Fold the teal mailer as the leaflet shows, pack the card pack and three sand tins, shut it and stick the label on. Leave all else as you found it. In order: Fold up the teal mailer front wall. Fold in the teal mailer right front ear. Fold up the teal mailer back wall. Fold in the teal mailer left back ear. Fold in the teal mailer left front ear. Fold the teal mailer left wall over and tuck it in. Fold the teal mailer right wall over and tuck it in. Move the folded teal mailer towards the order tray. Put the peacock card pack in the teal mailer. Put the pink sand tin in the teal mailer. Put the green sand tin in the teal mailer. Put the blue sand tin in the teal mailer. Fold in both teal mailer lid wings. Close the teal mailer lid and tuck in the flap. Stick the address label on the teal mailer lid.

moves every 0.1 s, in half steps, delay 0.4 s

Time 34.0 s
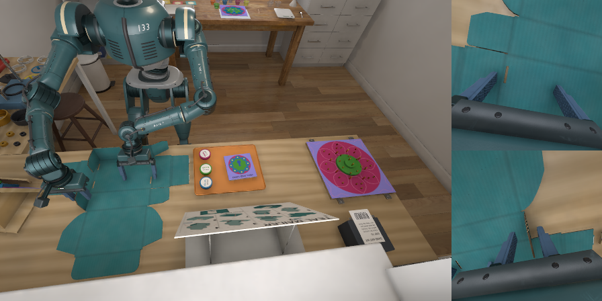C554 R379681325501600494401500488039e345626394 L424694353505593464400501491110e488631404

hold
hold
hold
R501502499499500499500
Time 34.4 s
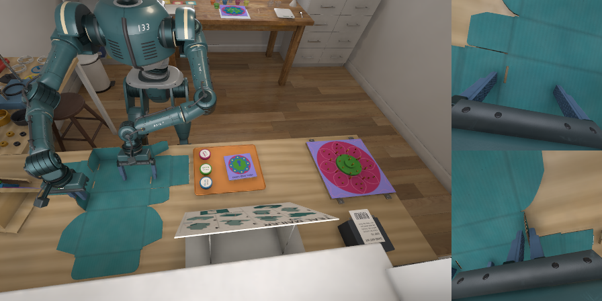C554 R379681324501600494401500489003e345626394 L424694353505593464400501491110e488631404

R500500503486500498500
R499496510472500495500
R499496513464500494500
R501498514462500494500e425524537
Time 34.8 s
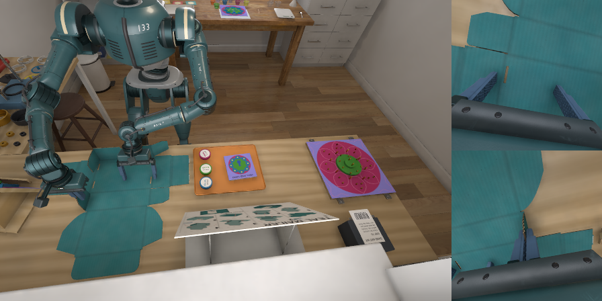C554 R379681325501600494401500489002e344627394 L424694353505593464400501491110e488631404

R499500516463500496500
R499502516462500494500
R499504516463498493500
R499506516466498493500
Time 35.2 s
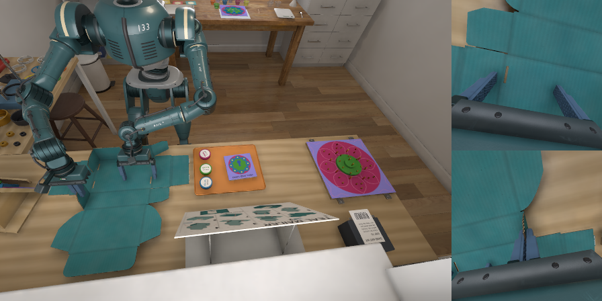C554 R379679327503596471401499489002e330632401 L424694353505593464400501491110e488631404

R501512520474498495500
R500516524483498498500
R498526531499498499500
R499536540513498501500
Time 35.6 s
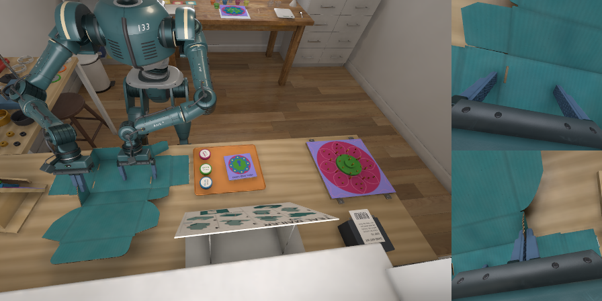C554 R378677331506584447401500489002e318636409 L424694353505593464400501491110e488631404

R499546545526498502500
R499556551535498503500
R499566551543496504500
R498576550544496505500
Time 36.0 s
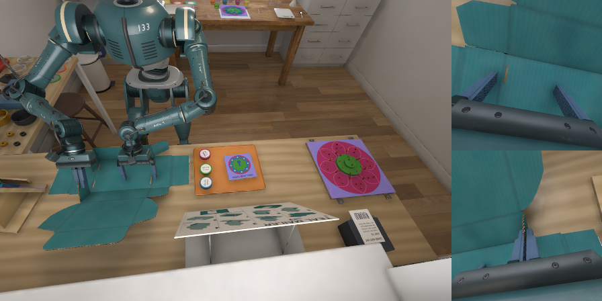C554 R377677334506578438401500490002e314638414 L424694353504593464400501492110e488631404

R499582545546496507500
R499588540544496505500 L500532503
R499592534544496505500
R500592527541498503500 L500534503
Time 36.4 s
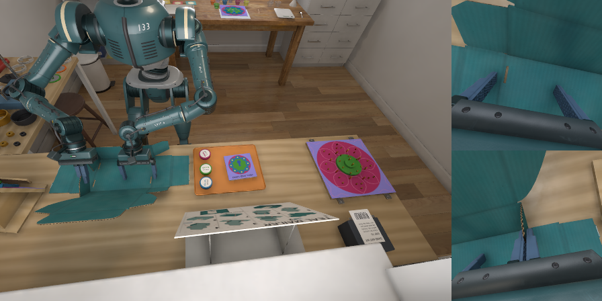C554 R377680341505586449400500490002e314638414 L424694353504593464400501492110e488631404

R501576514530496503500
hold
hold
hold
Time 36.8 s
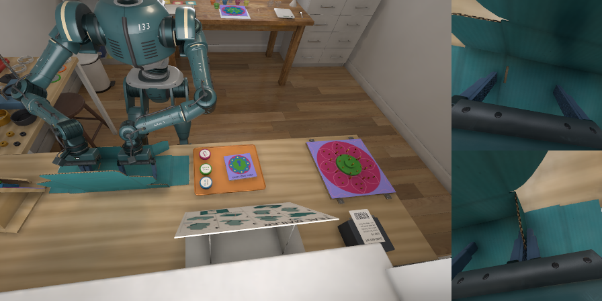C554 R376688347504594466400500490003e317639412 L424694353504593463400501492110e488631404

hold
R501540499511498502505 L500534503506500503495
R501540499 L500532503
R501542499 L500516503
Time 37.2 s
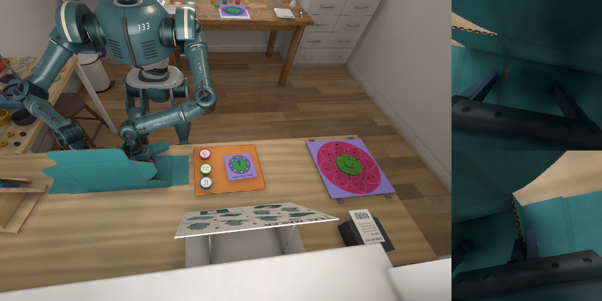C554 R376691348503595469401500490003e317640412 L424694353504593463400501491110e488631404

R501540499 L502498504506498505495
L507482504506498508500
L514470499503500511495
L528478499504502520500
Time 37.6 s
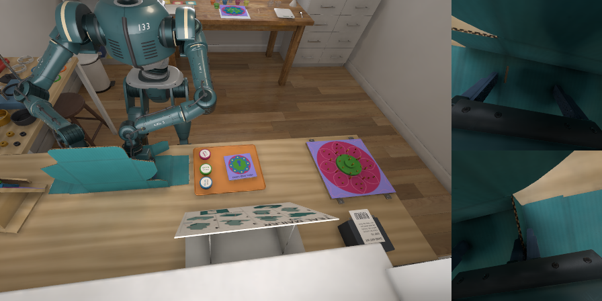C554 R376691348503596471400500490003e318640412 L424694353504593464400501491106e488631404

L537490501504502528495
L545498504504502534500e585502540
Re507502498 L547500505506502535495
L548500504506502535500
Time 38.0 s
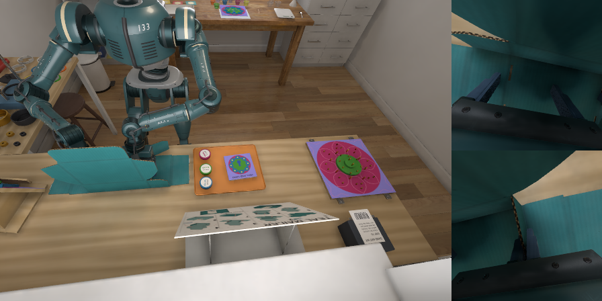C554 R377691348503596471400500490003e318640412 L427689354496594466401493491097e496630405

L545498504503502535495
L547498505503504535500
L547496505504504534495
L548496504504502534500
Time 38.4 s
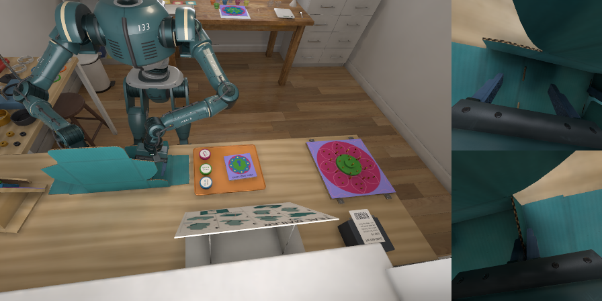C554 R377691348503596471400500490003e318639412 L437688356472591469405469492087e513630415

L545498501506502532495
L528500499502502521500
L510502498500500508495
L500504497
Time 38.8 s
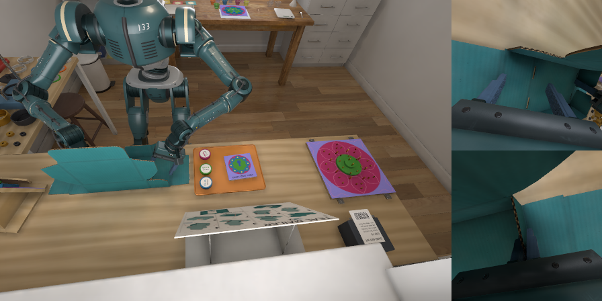C554 R377691348503596471400500490003e318639412 L446686358450582472416446493077e525631427

L500504494501500499495
hold
L498504496503500500495
hold
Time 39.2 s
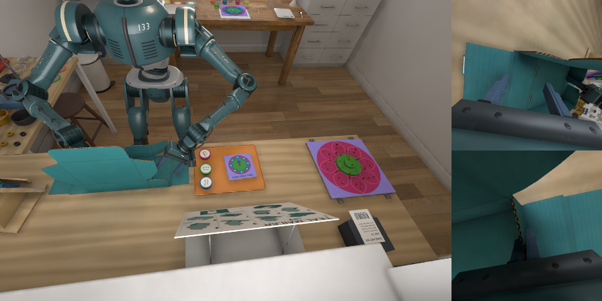C554 R377691348503596471400500490003e318639412 L450685359442577472422438493067e528631431

L500504497500500500495
hold
L500506497500500500495
hold
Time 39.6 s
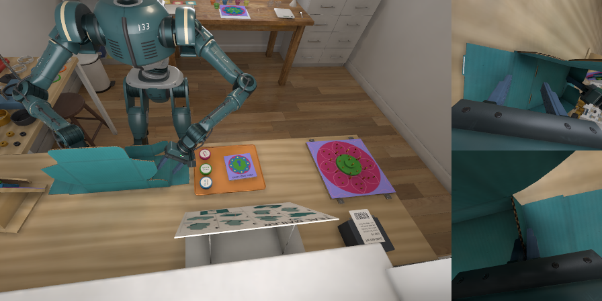C554 R377691348503596471400500490003e318639412 L450685359442577473422438492057e528631430

L498504496501500499495
hold
L500504497501500501495
hold
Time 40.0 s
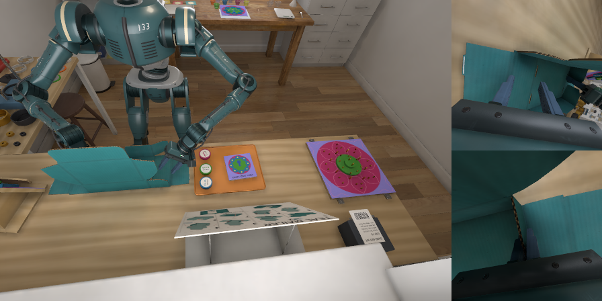C554 R377691348503596471400500490003e318639412 L450686359442577472422438493047e528631431

L501504496500500500495
hold
L500504494501500499495
hold
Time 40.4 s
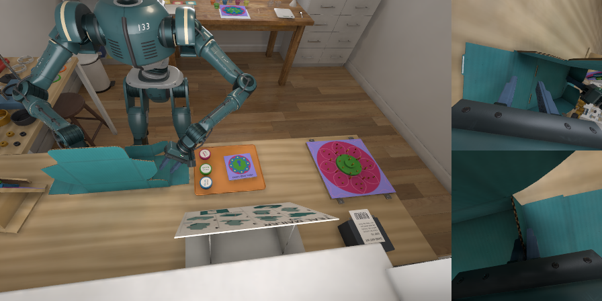C554 R377691348503596471400500490003e318639412 L450686359442577473422438492037e528631431

L500504497501500501495
hold
L500504497500500500495
hold
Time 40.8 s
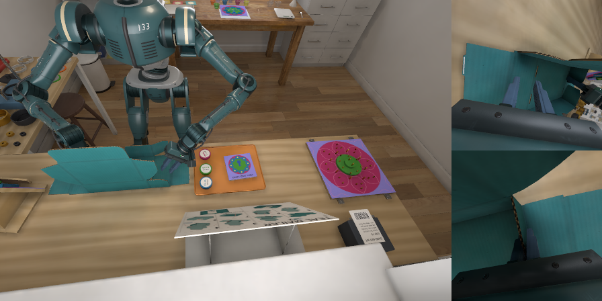C554 R377691348503596471400500490003e318639412 L450686359443577473421439492027e528631430

L498504496501500499495
hold
L500504494501500501497
L501504496
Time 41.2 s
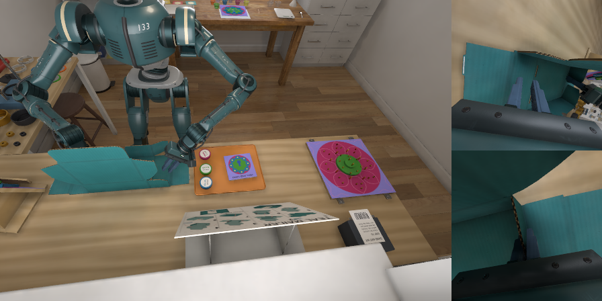C554 R377691348503596471400500490003e318639412 L450686359442577473422438493018e528631431

L500504497500500500497
hold
L500504497501500499497
R499540501507498501490 L515506489502500507500
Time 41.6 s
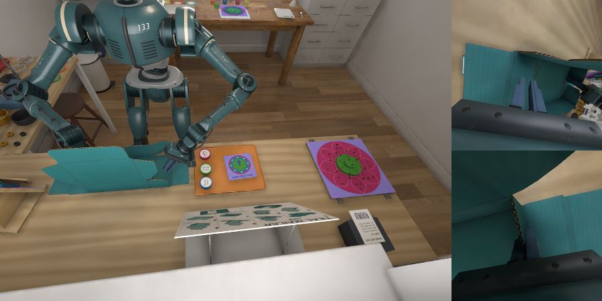C554 R377691348503596471401500490003e318639412 L450686359442577473422438492009e528631431

L546508477502500521500
L566510455502502527500
L559508427505504521500
L529506410506506511500
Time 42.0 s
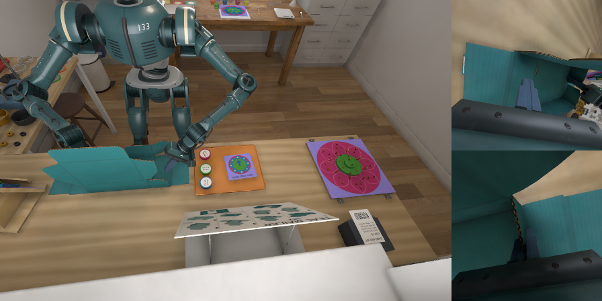C554 R377691348503596471401500490003e318639412 L451685358441576473423437493000e528631431

L495506408504506504500
L465508435
L443512483e474502476
L439514531498496496500e516500512
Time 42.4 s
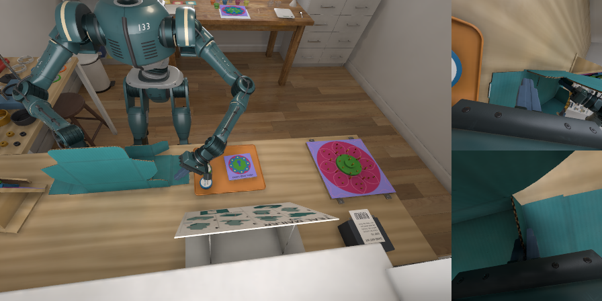C554 R377691348503596471400500490002e318639412 L462686346429567477433426492000e523635428

L450510566494490489500
L454506580489486482500
L432506571489488476500
L410508548490488475500
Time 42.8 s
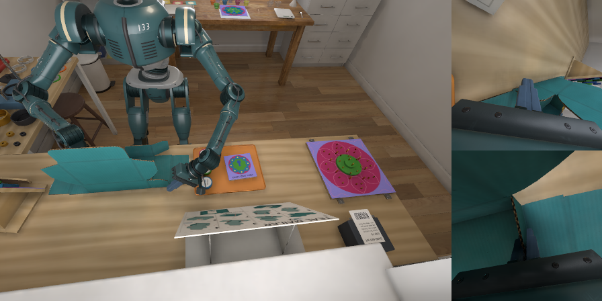C554 R377691348503596471400500490002e318639411 L452688341429567477433427493000e517636422

L403502511489488474500
L409502481488488475500
L427500452491490481500
L448500441494494486500
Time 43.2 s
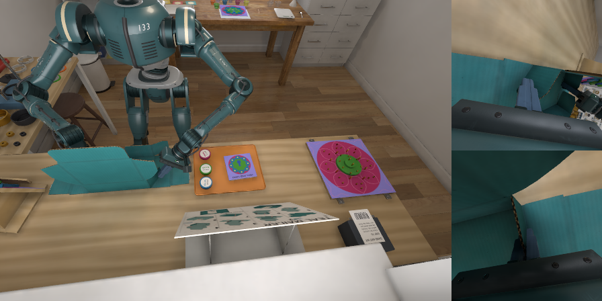C554 R377691348503596471400500490002e318639411 L440688355444575465422438491000e522632425

L470500450
L485500469
L495502485499500499500
R499540501 L504502498500500500500
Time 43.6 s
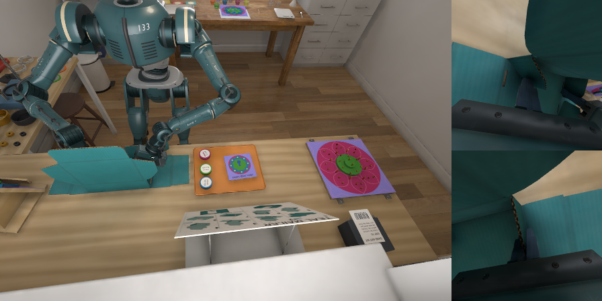C554 R377691348503596471400500490002e318639411 L424688348458579456414449490000e508635414

L516500518502500504500
L531500537505502507500
L549496545506504511500
L560496547509506514500
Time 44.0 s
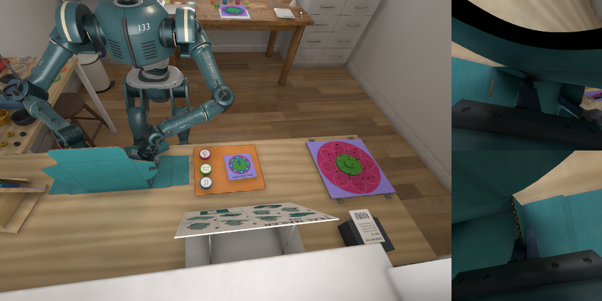C554 R377691348503596471400501491002e318639411 L422687345459580455414450491000e505635412

L571498552512508511500
L575502561513508504500
L572506575512508492500e563466553
L570512586513506482500e556464552
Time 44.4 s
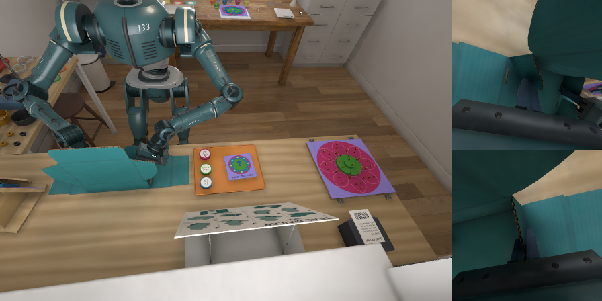C554 R377691348503596471400501491002e318639411 L431686355452578459417444491000e517634421

L570512592513506480500e549468553
L562514595513506480500e545472555
L542514596511504483500e536478549
L512516596508502488500e523490540
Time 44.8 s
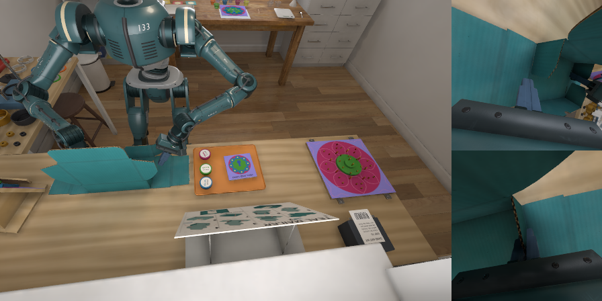C554 R377691348503596471400501491002e318639411 L446685371453582468415448490000e531627432

L475518592e507510522
L446516570e487528496
L432514530e468542467
L443510485e461534453
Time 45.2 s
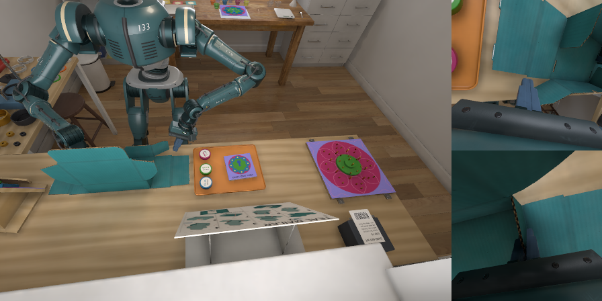C554 R377691348503596471400501491002e318639411 L455687392462589475409459490000e538623443

L476506443
L507500416503502500500
L519492400506504500500
L503488394510504501500
